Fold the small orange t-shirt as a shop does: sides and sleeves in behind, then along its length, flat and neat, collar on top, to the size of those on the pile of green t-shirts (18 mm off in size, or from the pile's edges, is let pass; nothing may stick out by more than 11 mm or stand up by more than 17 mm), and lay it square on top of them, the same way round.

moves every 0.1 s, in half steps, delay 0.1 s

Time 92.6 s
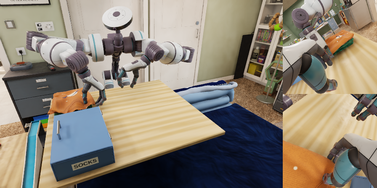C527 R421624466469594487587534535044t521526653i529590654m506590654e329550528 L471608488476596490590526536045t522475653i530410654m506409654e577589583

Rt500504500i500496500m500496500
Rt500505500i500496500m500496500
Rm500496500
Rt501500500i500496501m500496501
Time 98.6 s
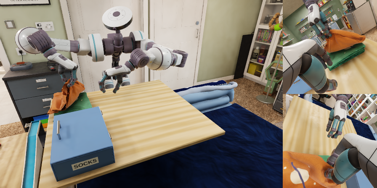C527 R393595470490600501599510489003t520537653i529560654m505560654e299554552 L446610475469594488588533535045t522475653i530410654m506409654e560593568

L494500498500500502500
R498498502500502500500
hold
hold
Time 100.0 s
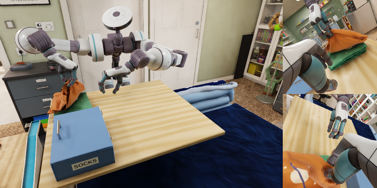C527 R395595470489599501599511492003t520537653i529560654m505560654e301553550 L447610474468594488587534535045t522475653i530410654m506409654e561593568

R540516494498480508500 L532500495
R538518496500482508500 L530500495
R538522496500482508500 L528500495
R536524496498482508500 L530500495
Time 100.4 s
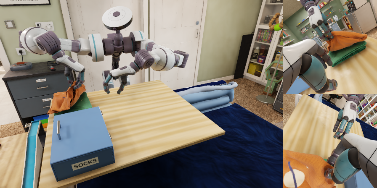C527 R403599469483599498598517505003t520537653i529560654m505560654e309549544 L453610473468594488587534535045t522475653i530410654m506409654e563595570

R536526496498482508500 L528500495
R534528498500480508500 L528500495e512494509
R532530497500480508500 L526500495e510494508
R532528497498482508500e535500474 L526500495
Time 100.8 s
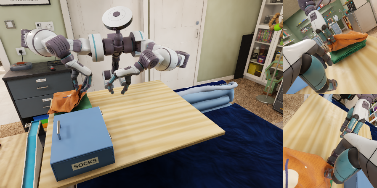C527 R410604468478597495596523518003t520537653i529560654m505560654e316548538 L459610472468594488587534535045t522475653i530410654m506409654e565595572

R530530497498482508500 L524500495
R528534497500482508500 L524502495500498498500
R528536497498486508500 L522500495
R524538499498492508500 L522502497
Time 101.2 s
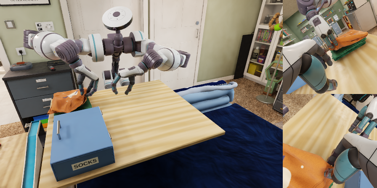C527 R417611467473596491591528531003t521537653i529560654m505560654e324547532 L465610471468594488587534535045t522475653i530410654m506409654e567595574

R522538499498496506500 L518504497
R518538499498498504500 L514506497
R512530499498498504500t504531489 L510506496
R506518498
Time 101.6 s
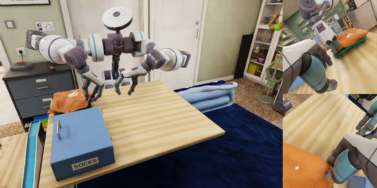C527 R421619467469594488588533534003t521537653i529560654m505560654e329548529 L469611470469594487587534535045t522475653i530410654m506409654e568596575

R504508500500498500500 L504500500
hold
L500500500
hold
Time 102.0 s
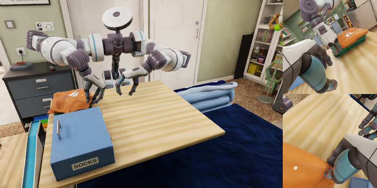C527 R422621466469594487587534535003t521537653i529560654m505559654e330548528 L470612470469594487587534535045t522475653i530410654m506409654e568596575

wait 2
Rt503528491i500484493m501494496
Rt502517495i501498498m501505499
Rt501502499i502515501m501516501
Rt501495500i502520501m501522502
Rt501492501i501520500m500519501
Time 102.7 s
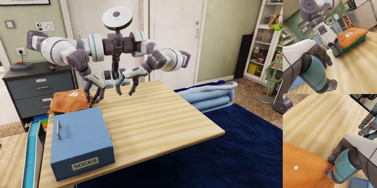C527 R422621466469594487587534535006t521540652i529566655m506566654e330548528 L470612470469594487587534535045t522475653i530410654m506409654e568596575

Ri501513499m500510500
Ri501504499m500503499
Rt500499500i500499500
Rt500501500m500499500
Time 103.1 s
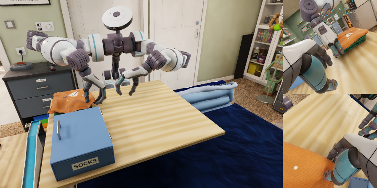C527 R422621466469594487587534535032t522532653i530585654m506584655e330548528 L470612470469594487587534535045t522475653i530410654m506409654e568596575

Rt500501500
hold
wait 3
R502500502496500510500
R506498504493500520500
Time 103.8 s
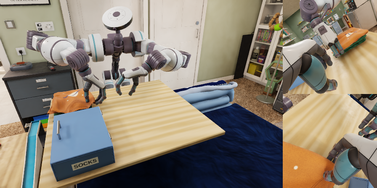C527 R422621466469594487587534535030t522533653i530583655m506583654e330548528 L470612470469594487587534535045t522475653i530410654m506409654e568596575

R512496505491500524500
R512496505491500522500
hold
R500500500498500504500
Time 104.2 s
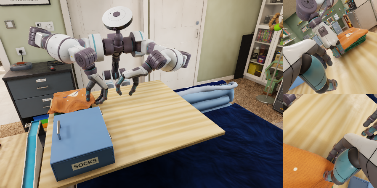C527 R423621467455588482581548533030t522533653i530583655m506583654e337543527 L470612470469594487587534535045t522475653i530410654m506409654e568596575

hold
hold
hold
Rt500504500i500497500m500496500
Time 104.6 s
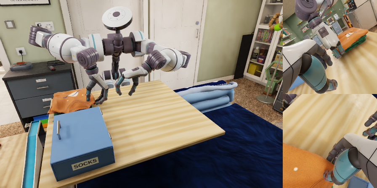C527 R423621467453587481580550532030t522533653i530583655m506583654e338542527 L470612470469594487587534535045t522475653i530410654m506409654e568596575

Rt500505500i500495500m500495500
Rt500505500i500495500m500495500
Rt500505500i500495500m500495500
Rt500505500i500495500m500495500
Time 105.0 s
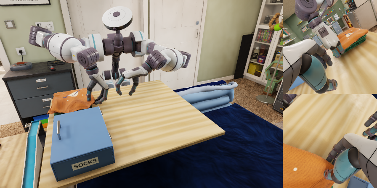C527 R423621467454587481580550532021t522537653i530579655m506578655e338542526 L470612470469594487587534535045t522475653i530410654m506409654e568596575

Rt500505500i500495500m500495500
Rt500505500i500495500m500495500
Rt499505500i500494500m500495500
Rt499505500i500494500m500495500
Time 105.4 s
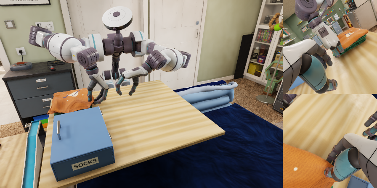C527 R423621467454587481580550532010t522542654i530573655m506572655e338542526 L470612470469594487587534535045t522475653i530410654m506409654e568596575

Rt500506500i500493500m500494500
Rt500507499i500492499m500494499
Rt500504499i500491499m500494499
Ri500495498m500493499
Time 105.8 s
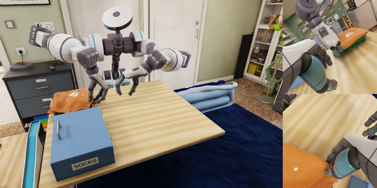C527 R423621467454587481580550532003t521544655i530569656m506567655e338542526 L470612470469594487587534535045t522475653i530410654m506409654e568596575

Rt501516495i499489496m500495497
Rt502528490i499484493m501493495
Rt504536486i499478491m501491494
hold
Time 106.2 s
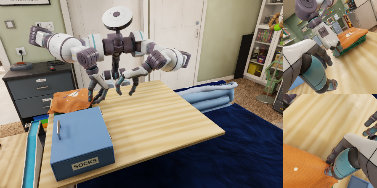C527 R423621467454587481580550532002t521544654i530567655m506566655e338542526 L470612470469594487587534535045t522475653i530410654m506409654e568596575

Rt504534487
hold
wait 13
R498494500500502498500
R496484500
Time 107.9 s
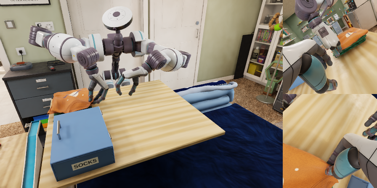C527 R423621467454587481580550532001t519545654i525567655m506566655e338542526 L470612470469594487587534535045t522475653i530410654m506409654e568596575

R492472500502502494500
R488464499504504492500
R482462499504506490500
R480462499503508488500
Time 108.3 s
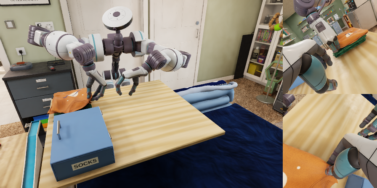C527 R421615467457589484583546531001t519545654i525567655m506566655e335541528 L470611470469594487587534535045t522475653i530410654m506409654e568596575

R478464501503512488500
R474466501503516488500
R472468503503518488500
R470470503502518490500
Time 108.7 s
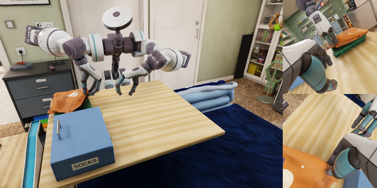C527 R417607467464593489590538523001t519545654i525567655m506566655e328542532 L470612470469594487587534535045t522475653i530410654m506409654e568596575

R468472503502516490500
R466474502503516488500
R462476502501518488500e455518526
R460476502501518488500e453522528
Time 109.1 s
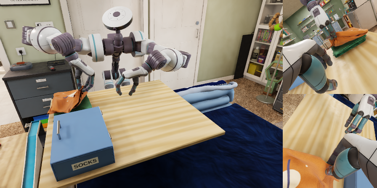C527 R410601468471595495595530513001t519545654i525567655m506566655e320543537 L470612470469594487587534535045t522475653i530410654m506409654e568596575

R456480504503516488500
R456484504502516490500
R458488504502516490500
R462490504502514492500
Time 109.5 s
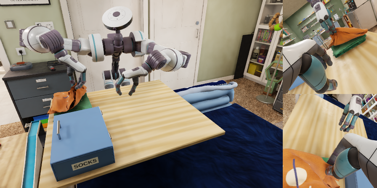C527 R401598469478598499598522501001t519545654i525567655m506566655e310547543 L470612470469594487587534535045t522475653i530410654m506409654e568596575

R470494505500510494500
R480498503500506496500
R490498500500504498500
hold
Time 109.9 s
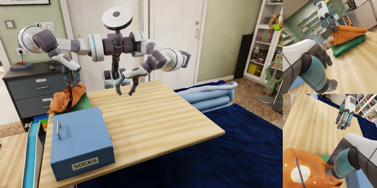C527 R396596470482598501598518494001t518545654i525567655m506566655e304551548 L470611470469594487587534535045t522475653i530410654m506409654e568596575

R500500500
hold
hold
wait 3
R510504498500496502500
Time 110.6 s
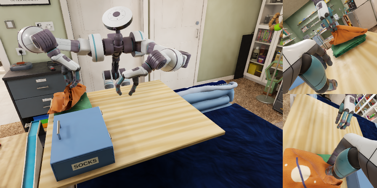C527 R396596470482598501598518494001t518545654i525567655m506566655e303551548 L470612470469594487587534535045t522475653i530410654m506409654e568596575

R520510499500492506500
R532518497500486510500
R540524496499482512500
R546526494497480512500
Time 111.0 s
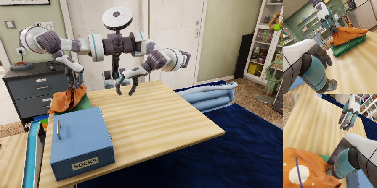C527 R400599470477597499597523501001t519545654i525567655m506566655e307549546 L470611470469594487587534535045t522475653i530410654m506409654e568596575

R546526496497480512500
R546524496497480514500
R546526498499480514500
R546524498499480514500
